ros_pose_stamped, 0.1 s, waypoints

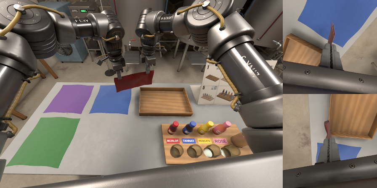R 650 -110 200, 0 0 -100, -98 -19 0, 2. L 616 67 200, 1 0 -100, 98 19 1, 2. Base. Camera 127 -8 619, 63 -8 -77, -12 -99 0
right_pose: {position: {x: 0.6504, y: -0.1102, z: 0.2000}, orientation: {x: 0.772, y: -0.636, z: -0.002, w: 0.002}}
right_gripper: {position: 0.0019}
left_pose: {position: {x: 0.6160, y: 0.0666, z: 0.2003}, orientation: {x: 0.636, y: 0.772, z: 0.002, w: 0.002}}
left_gripper: {position: 0.0019}
base: {forward: 0.0000, left: 0.0000, turn_left: 0.000}

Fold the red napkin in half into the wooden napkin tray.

right_pose: {position: {x: 0.6502, y: -0.1103, z: 0.2003}, orientation: {x: 0.771, y: -0.636, z: -0.001, w: 0.001}}
right_gripper: {position: 0.0007}
left_pose: {position: {x: 0.6160, y: 0.0657, z: 0.2009}, orientation: {x: 0.636, y: 0.772, z: 0.003, w: 0.002}}
left_gripper: {position: 0.0000}
base: {forward: 0.0000, left: 0.0000, turn_left: -0.114}
